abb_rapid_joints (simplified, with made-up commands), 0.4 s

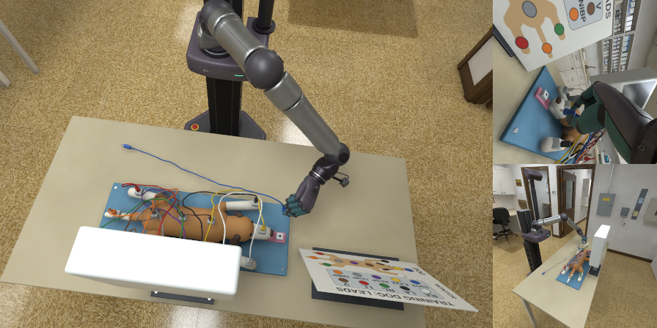R joints -31 73 33 67 78 -86 -92, 596 304 123, 19 -65 -73, 96 -1 27, 1, tips 17 35 124, 16 58 125, 7 45 63, -10 43 56, -22 42 51. Torso joints 756. Base. Camera 920 159 1079, -44 0 -90, -12 99 5
MoveAbsJ [-30.5,72.7,32.5,67.0,77.8,-85.5,-92.4], v10, fine, tool0;
g_MoveTo 0.9;
Set_thumb [17.0,35.4,123.8];
Set_index [15.8,58.0,124.9];
Set_middle [6.8,44.7,62.9];
Set_ring [-10.5,42.7,56.0];
Set_little [-22.0,41.7,51.0];
Set_torso [755.8];
Set_base [0.0,0.0,0.0];

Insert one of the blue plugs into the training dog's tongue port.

MoveAbsJ [-30.5,77.6,30.2,55.5,75.5,-77.2,-117.7], v150, fine, tool0;
g_MoveTo 0.0;
Set_thumb [17.9,51.3,118.8];
Set_index [18.4,42.1,119.1];
Set_middle [6.8,44.8,62.9];
Set_ring [-10.7,42.8,55.6];
Set_little [-21.6,41.8,51.0];
